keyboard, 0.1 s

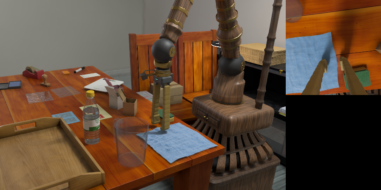R 90 552 1115, 1 100 -1, -54 1 84, 48. Camera 1350, 1 36 93, 100 -3 0

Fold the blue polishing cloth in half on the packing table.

> f3
